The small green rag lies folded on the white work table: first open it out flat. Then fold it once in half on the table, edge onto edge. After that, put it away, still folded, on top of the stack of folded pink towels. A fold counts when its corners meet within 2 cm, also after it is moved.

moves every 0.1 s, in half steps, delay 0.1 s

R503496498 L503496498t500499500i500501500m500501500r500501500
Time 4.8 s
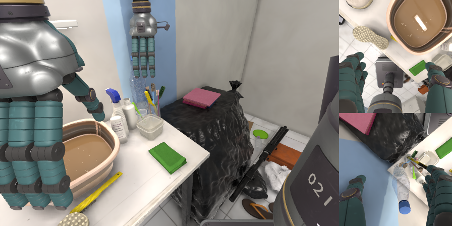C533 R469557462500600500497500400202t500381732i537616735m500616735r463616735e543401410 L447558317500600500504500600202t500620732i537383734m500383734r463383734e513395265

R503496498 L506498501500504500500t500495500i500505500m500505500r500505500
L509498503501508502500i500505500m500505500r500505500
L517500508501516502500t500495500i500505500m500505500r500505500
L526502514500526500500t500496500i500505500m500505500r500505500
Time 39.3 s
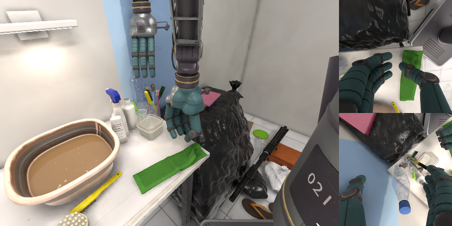C533 R469557462500600500497500400202t500381732i537616735m500616735r463616735e543401410 L513611383497600504555505416021t500526731i537477735m500476735r463477735e513435311

L521492434509498506500
L515498447508500504500
L510500467502500503500
hold
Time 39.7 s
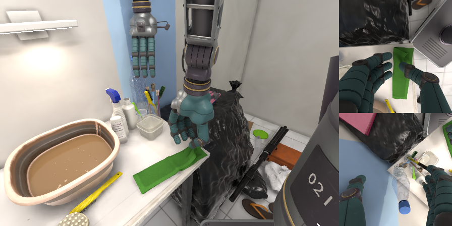C533 R470557462500600500497500400202t500381732i537616735m500616735r463616735e543401410 L516611373494599511555512417021t500526732i537477735m500476735r463477735e521424314

hold
hold
L502498496500500500500
hold
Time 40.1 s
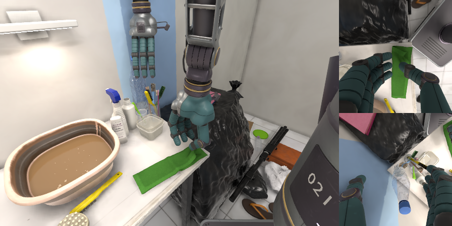C533 R469557462500600500497500400202t500381732i537616735m500616735r463616735e543401410 L516611373494599509555511417021t500526732i537477735m500476735r463477735e521424314

L505498497500500500500
L511502495
L521508491497500499500
L532514486496502498500
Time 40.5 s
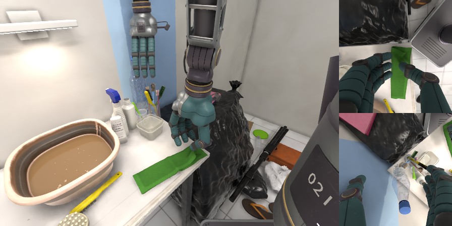C533 R470557462500600500497500400202t500381732i537616735m500616735r463616735e543401410 L517612372494599509555511417021t500526732i537477735m500476735r463477735e522424314

L536516486496502498500e494524509
L530518487496502498500e494524509
L519516492e497522509
L509516496
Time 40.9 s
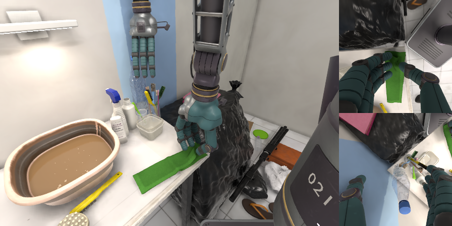C533 R470557462500600500497500400202t500381732i537616735m500616735r463616735e543401410 L523616370495600506554508416021t500526732i537477735m500476735r463477735e523427317

L504518495
L501518497
L501514497
L502510499
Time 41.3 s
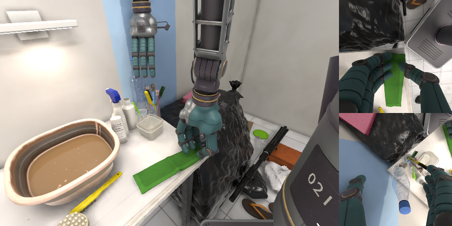C533 R470557462500600500497500400202t500381732i537616735m500616735r463616735e543401410 L524620370496600506554507416021t500526732i537477735m500476735r463477735e523430319

L502508499
Lt500500501m500500499
Lt500498501i500502500m500503499r500503500
L499506503t500498500i500504499m500504499r500503499
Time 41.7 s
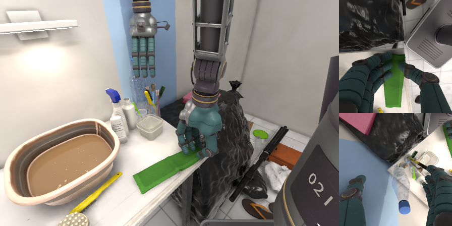C533 R470557461500600500497500400202t500381732i537616735m500616735r463616735e543401410 L524620370496600506554507416020t500525731i537477735m500477735r463477735e523431319

L498506504t500490497i500508498m500508498r500507498
L496506505t500483493i500511496m500511496r500510496
L496504505t500482493i500510496m500511496r500510496
L499500506t500487495i500508498m500508498r500508498
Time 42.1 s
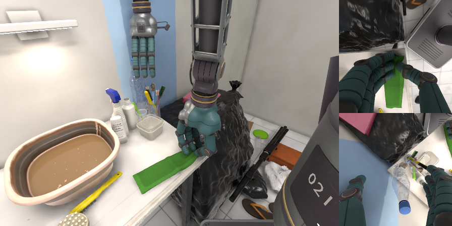C533 R470557462500600500497500400202t500381732i537616735m500616735r463616735e543402410 L523621371496600506554507416001t500514727i537486732m500485732r463485732e522432319

L501498504t500490496i500505499m500508498r500505499
L498498504
L498498504t500490496i500503499m500510497r500503499
Lr500502500
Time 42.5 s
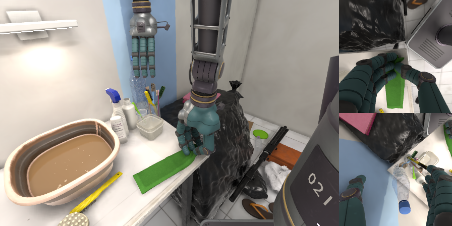C533 R470557462500600500497500400202t500381732i537616735m500616735r463616735e543401410 L523621372496600506554507416000t500512727i537492731m500484733r463491731e522433319

Lr500502500
Lt500490496i500502500m500511497
Lr500502500
Lt500489496
Li500501500m500512497
Lt500488495i500502500
L502500499m500513496r500502500
Lm500513496
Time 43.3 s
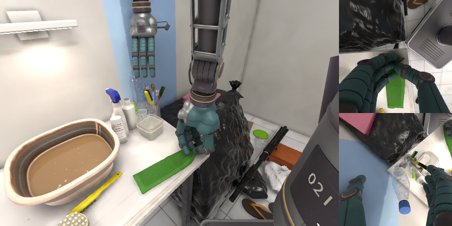C533 R470557462500600500497500400202t500381732i537616735m500616735r463616735e543401410 L523621372496600506554508416000t500511728i537495731m500484734r463494731e522432319

L500498500t500490496m500512496r500501500
L500492500t500492497i500499501m500511497r500499501
L499486503t500494498i500498501m500510497r500498501
L499478503
L499474506t500495498m500510497
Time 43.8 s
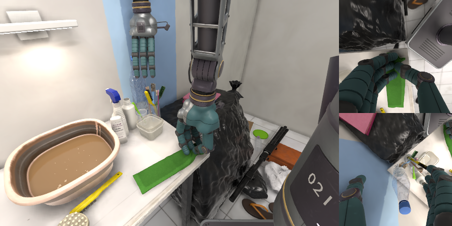C533 R470557462500600500497500400202t500381732i537616735m500616735r463616735e543401410 L522620372496600506554508416000t500511729i537495731m500484735r463494731e522432319

L498472504i500499501r500499501
L498476504t500496499r500499501
L499480503
L501488502
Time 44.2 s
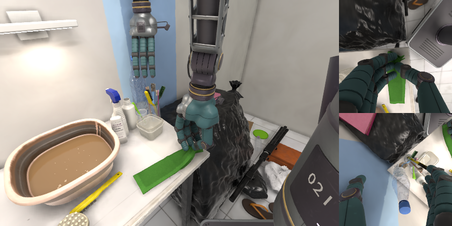C533 R470557462500600500497500400202t500381732i537616735m500616735r463616735e543401410 L521615374495600506554508416000t500512729i537493732m500484735r463493732e521429316

Lt500495498
L501496497
hold
hold
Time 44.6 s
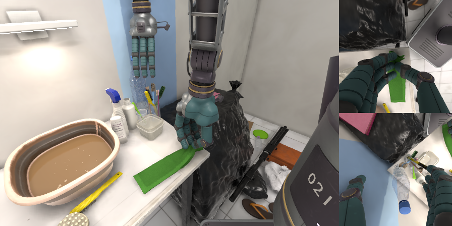C533 R470557462500600500497500400202t500381732i537616735m500616735r463616735e543401410 L521614374496600506554508416000t500512729i537493732m500484736r463493732e520428315

L502500496t500489495i500504498m500513495r500503498
L504506495t500485493i500506498m500515494r500506498
L506514494
L506518491t500485493m500516494
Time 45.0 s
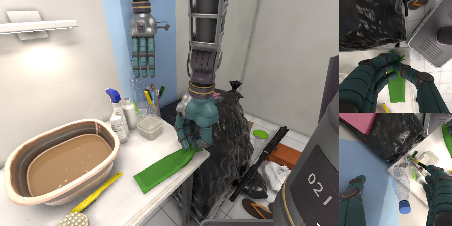C533 R470557462500600500497500400202t500381732i537616735m500616735r463616735e543401410 L522616374496600506554507416000t500510729i537498731m500484736r463497731e520429316

L506518491i500502499m500517494
L504518492r500501499
L504516492t500486493
L506514494t500487494i500501500m500519493r500501500
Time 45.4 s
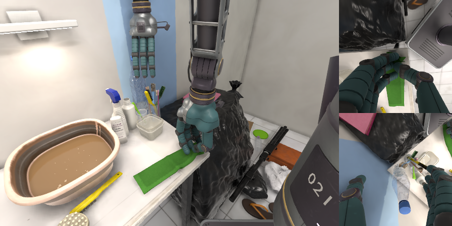C533 R470557462500600500497500400202t500381732i537616735m500616735r463616735e543401410 L522620372496600506554507416000t500508728i537499730m500483737r463499730e522431318

L503508498t500490496i500499501m500517494r500499501
L502506499t500498500i500495503m500512496r500495503
L501504502t500511503i500485504m500502497r500485504
L499506503t500510504i500488504m500504498r500489504
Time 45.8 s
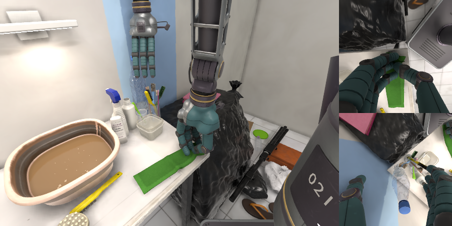C533 R470557461500600500497500400202t500381732i537616735m500616735r463616735e543401410 L522621372495600507554508416000t500508729i537497732m500483736r463497731e523432320

L499504503t500513503i500488502m500498498r500488502
L499502503500500500500t500512504i500494501m500498500r500495501
L499504503t500516504i500490501m500493500r500491501
L499504503t500515504m500496501
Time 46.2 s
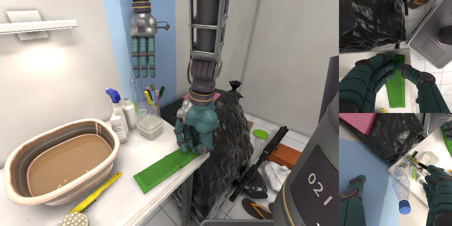C533 R470557462500600500497500400202t500381732i537616735m500616735r463616735e543401410 L522621374495600506554508416003t500516730i537484734m500484734r463484734e522433319

L498504501t500519503i500489500m500494500r500493500
L500506500t500518503i500493500m500498500r500498500
L500506500500500500500t500520503i500495500m500494500r500496500
L500506500499500498500t500518503i500500501m500497500r500498500
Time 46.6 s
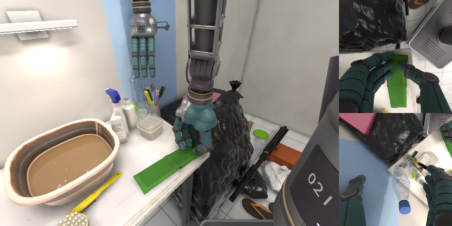C533 R470557462500600500497500400202t500381732i537616735m500616735r463616735e543401410 L521621375496600506554508416018t500525730i537474734m500479734r463478735e521434319

L500506500t500522503i500496500m500492500r500492500
L500506500t500517503i500499500m500496500r500496500
L500506500500500500500t500521503i500492500m500489501r500491500
L500508500t500517503i500495500m500493501
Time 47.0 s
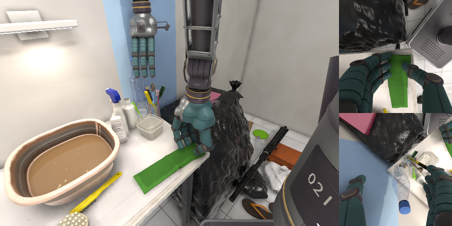C533 R470557462500600500497500400202t500381732i537616735m500616735r463616735e543401410 L520620376497600505554506416038t500538731i537472735m500472734r463473734e518436317

L500508500500500500500t500519502i500492500m500491500r500487500
L502508499m500496500r500491500
L501508497t500516502i500494500m500495500
L499508498t500514502i500494500m500495500r500496500
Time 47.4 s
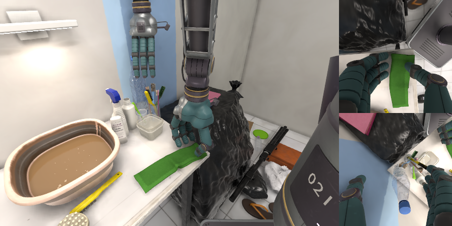C533 R470557462500600500497500400202t500381732i537616735m500616735r463616735e543401410 L519620377498600504554504416055t500547731i537464735m500464735r463462734e516437316

L500508500501500502500t500513502i500494500m500494500
L498508501t500512501i500494500m500494500r500496500
L500508500t500511501r500496500
L500508500t500508501m500497500
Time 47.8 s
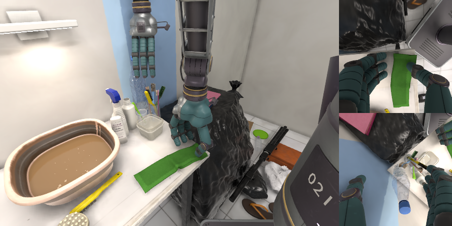C533 R470557462500600500497500400202t500381732i537616735m500616735r463616735e543401410 L519620378498600503554503416068t500554732i537458735m500458735r463458734e515439316

Lt500505502
L501508497t500503502
Lt500501502
Lt500499501
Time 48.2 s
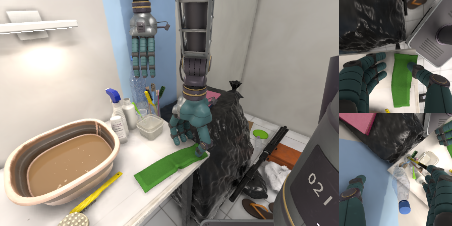C533 R470557462500600500497500400202t500381732i537616735m500616735r463616735e543401410 L519620379498600502554503416071t500555732i537456735m500456735r463456734e515439315

Lt500498501
L501508497t500497501
Lt500496501
Lt500497500i500502500m500503500r500503500
L499506498507498503500t500493499
L497504499508496504500t500498499i500505500m500505500r500505500
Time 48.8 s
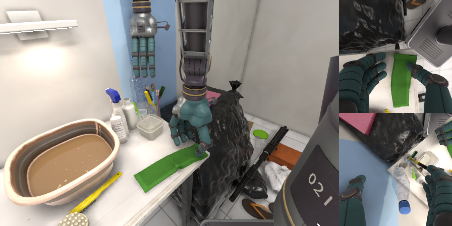C533 R470557462500600500497500400202t500381732i537616735m500616735r463616735e543402410 L519620378499600502554502416068t500553733i537456735m500456735r463456734e514440315

L496502501t500497499i500501500m500501500r500499500e512496511
L496502501508496504500t500493498i500503499m500502499r500502499e512496511
Lt500497500i500503500m500503500r500502500
L497502499505496504500t500501500i500505500m500505500r500504500
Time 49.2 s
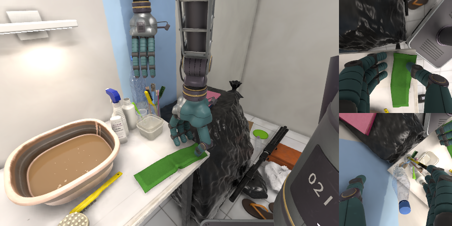C533 R470557462500600500497500400202t500381732i537616735m500616735r463616735e543401410 L518620378498600503556504417063t500551732i537460735m500460735r463458734e515439315

L497502499505496504500t500502501
L497502499505496504500i500505500m500505500r500506500
L499502498505496504500i500505500m500505500r500504500
Li500505500m500505500r500507500
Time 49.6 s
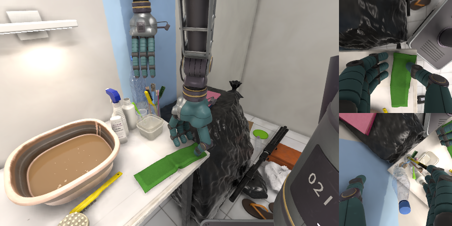C533 R470557462500600500497500400202t500381732i537616735m500616735r463616735e543401410 L518620378497600505558506419057t500550731i537465734m500465734r463464734e516437316

L499504498505498504500i500505500m500505500r500504500
L498504501504496502500i500505500m500505500r500507500
Li500505500m500505500r500504500
L498504501504496502500i500505500m500505500r500504500
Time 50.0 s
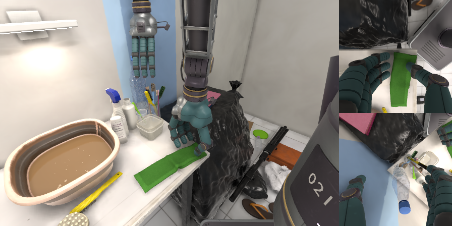C533 R470557462500600500497500400202t500381732i537616735m500616735r463616735e543401410 L518620378496600505560506420052t500551731i537471734m500470734r463469734e517437317

L500498500r500504500
L500492500t500494499i500502499m500502499r500502499
L503486498502500503500t500498500i500501500m500501500r500501500
L506480494501500502500t500492500r500501500
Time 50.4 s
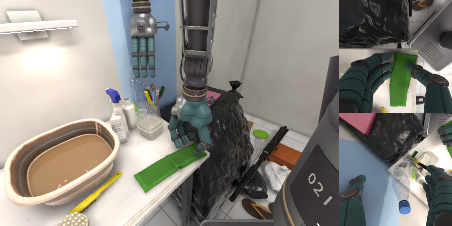C533 R470557462500600500497500400202t500381732i537616735m500616735r463616735e543401410 L517620378496600505561507421047t500551732i537475734m500475734r463474734e517436317

L508478487497500499500t500489501r500501501
L511478483496500498500t500489500
L509482485496500498500t500488500
L508486487498500497500t500488500
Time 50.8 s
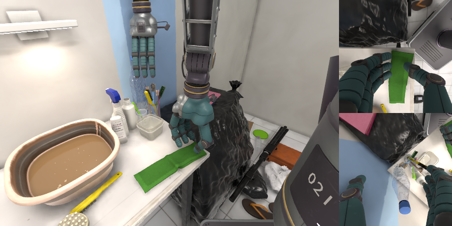C533 R470557462500600500497500400202t500381732i537616735m500616735r463616735e543401410 L518616377496600504561506421037t500540732i537475734m500475734r463475734e518433315

L506492491t500496499i500502499m500502499r500503499
Lt500490496i500506498m500506498r500507498
Lt500497500i500499500m500499500r500499500
Lt500496499i500501500m500501500r500501500
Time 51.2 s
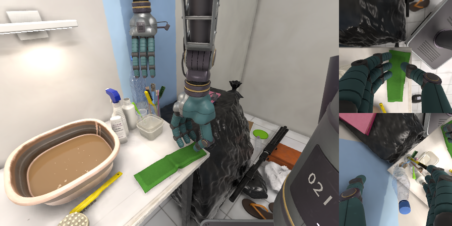C533 R470557462500600500497500400202t500381732i537616735m500616735r463616735e543401410 L519615375498600503561504421023t500529730i537479733m500478733r463479733e517432314

L503498498t500503502i500497501m500497501r500496501
L508500495500504500500t500501501i500499501m500499501r500499501
L516506492500510500500t500494498i500503499m500503499r500503499
L522510490500514500500t500499501i500499501m500499501r500499501
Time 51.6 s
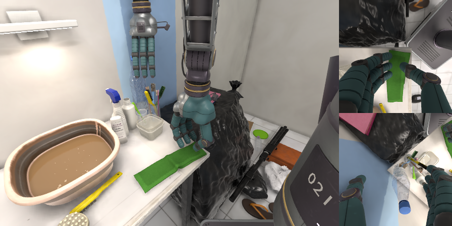C533 R470557462500600500497500400202t500381732i537616735m500616735r463616735e543401410 L520615375498600503560504420024t500529731i537477734m500477734r463476734e517432314

L522512490498516501500t500498500i500501500m500501500r500501500
L514512493t500495498i500502499m500502499r500502499e497520507
L508514495500506500500t500500501i500498500m500498500r500498500
L502514496t500501501
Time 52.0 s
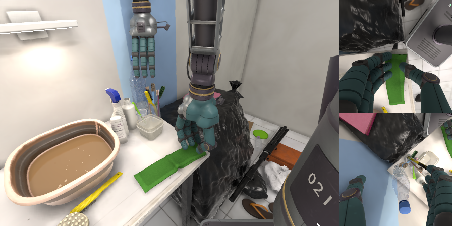C533 R470557462500600500497500400202t500381732i537616735m500616735r463616735e543401410 L524618374498600503552504415020t500526731i537478734m500478734r463478734e518433316

L501512497
L502508499
L502506499
L502506499t500502501
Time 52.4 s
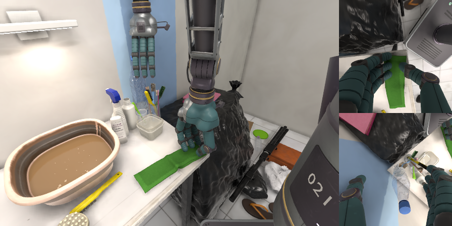C533 R470557462500600500497500400202t500381732i537616735m500616735r463616735e543401410 L524620373498600503552503414022t500526731i537476734m500476734r463476734e517436316

hold
hold
hold
Lt500501500
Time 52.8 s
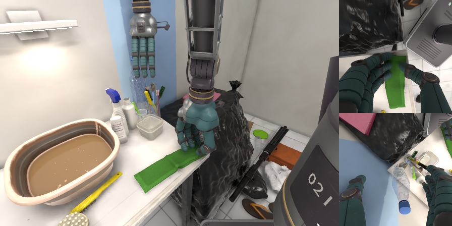C533 R470557462500600500497500400202t500381732i537616735m500616735r463616735e543402410 L524621373499600502552503414022t500526731i537476734m500476734r463476734e516436316

Lt500494498i500503499m500503499r500504499
Lt500487496i500507498m500507498r500507498
Lt500482494i500509497m500509497r500510497
Lt500484494i500509497m500509497r500509497
Lt500488495i500507498m500507498r500507498
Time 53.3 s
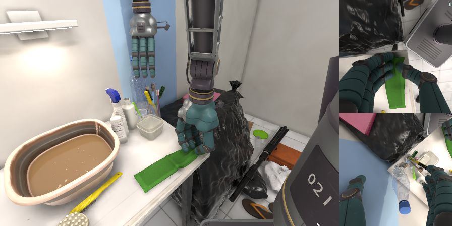C533 R470557462500600500497500400202t500381732i537616735m500616735r463616735e543402410 L524621374498600503552503415001t500512726i537484731m500483732r463484732e517437316

Lt500493498m500506499r500505499
Lt500496499i500502500m500505499r500502500
Lt500499501i500500501m500504500r500500501
Lt500501502i500499502r500498502
Lt500498500i500500501m500505499r500500501
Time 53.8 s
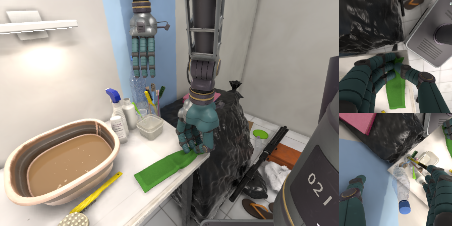C533 R470557462500600500497500400202t500381732i537616735m500616735r463616735e543401410 L524621374498600503552504414000t500510726i537487731m500482732r463488731e517436317

Li500501500m500506499r500501500
Lt500491497i500505499m500509498r500505499
hold
Lt500489496i500505499m500510497r500505499
Lt500489495i500504499m500511497r500504499
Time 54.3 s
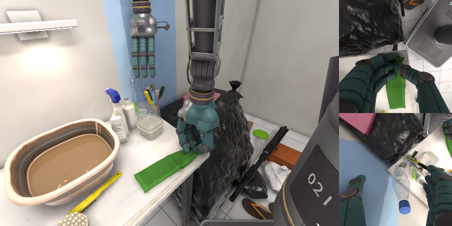C533 R470557462500600500497500400202t500381732i537616735m500616735r463616735e543401410 L524621374498600503552504414000t500510728i537491731m500483734r463491731e517436317

Lt500488495m500512497r500504499
Li500503499
Lm500513496
Lt500488494i500502500r500502500
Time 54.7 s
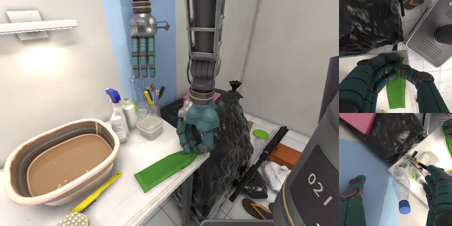C533 R470557462500600500497500400202t500381732i537616735m500616735r463616735e543401410 L524621374498600503552504414000t500509728i537495730m500483734r463495731e517436317

Lt500487494m500514496
hold
Li500501500r500502499
hold
Li500501500
hold
L502498499
L500492500
L500486500t500487494i500501500m500515495
L498482501t500487494
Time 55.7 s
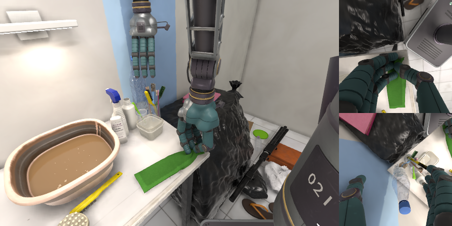C533 R470557462500600500497500400202t500381732i537616735m500616735r463616735e543402410 L524620374498600503552504414000t500508728i537496730m500482735r463496730e517436316

L498480501r500502500
L498480501i500501499
L498480501m500517494
L501482502i500501500
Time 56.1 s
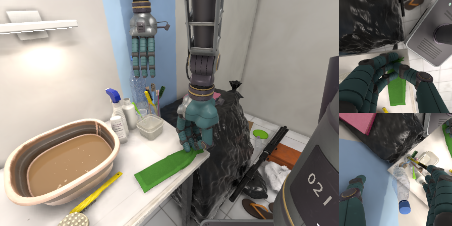C533 R470557462500600500497500400202t500381732i537616735m500616735r463616735e543401410 L523617374498600503552504414000t500506728i537497730m500482736r463498730e517434315

L501486502t500488495
hold
Li500501500m500518494r500501500
L501496497t500488494
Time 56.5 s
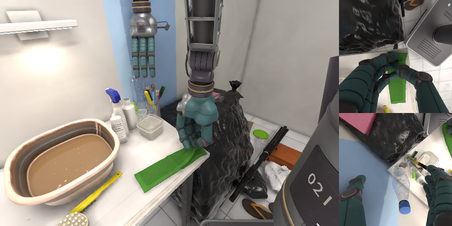C533 R470557462500600500497500400202t500381732i537616735m500616735r463616735e543401410 L523615375498600503552504414000t500506728i537498730m500481736r463498730e516432314

Li500502500m500519493r500502500
hold
Lm500520493
L495496503
L489496509t500488495i500501500r500501500
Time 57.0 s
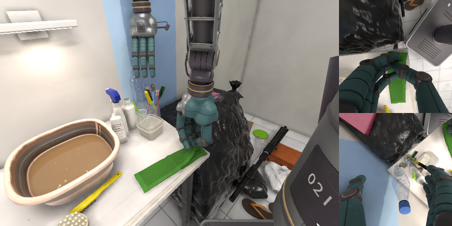C533 R470557462500600500497500400202t500381732i537616735m500616735r463616735e543401410 L523615375498600503552504414000t500505728i537499730m500481737r463500730e516432313

L479498516t500488494
L476500518
L475500524t500488495i500501500m500521492r500501500
L477500527
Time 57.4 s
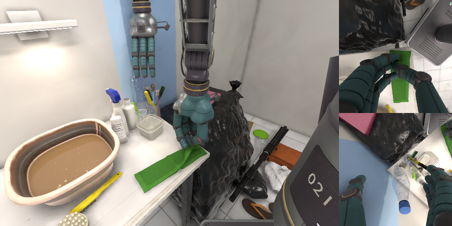C533 R470557462500600500497500400202t500381732i537616735m500616735r463616735e543401410 L519615378498600503552503414000t500503727i537500730m500481738r463501730e514435312

L477502530t500489495
L478504529t500489494i500502499m500522491r500502499
L480502525t500489494
L484500520
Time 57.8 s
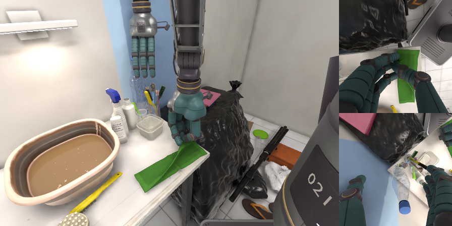C533 R470557462500600500497500400202t500381732i537616735m500616735r463616735e543401410 L513616384499600502552503415000t500502727i537501730m500481738r463502730e511442312

L492500510i500501500r500501500
hold
hold
hold
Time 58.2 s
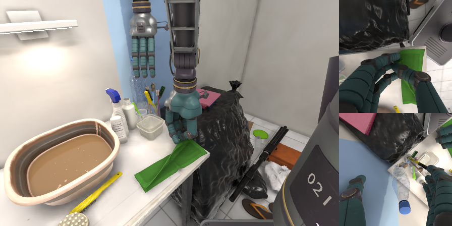C533 R470557462500600500497500400202t500381732i537616735m500616735r463616735e543401410 L511617387499600503552503415000t500501727i537502730m500481738r463503730e511443313

L502496499m500523491
L496498505
L490500514
L488502518
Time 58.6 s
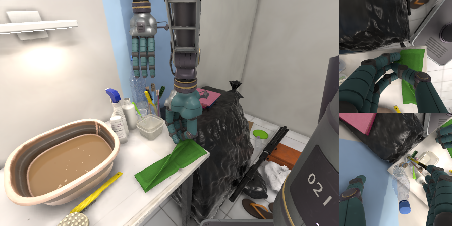C533 R470557462500600500497500400202t500381732i537616735m500616735r463616735e543401410 L511617387498600503552504415000t500501727i537503730m500481738r463503730e511443313

L488502518m500520492
L495500511t500496498i500495502m500517493r500495502
Lt500510503i500486504m500507496r500486504
Lt500519504i500480504m500501497r500480504
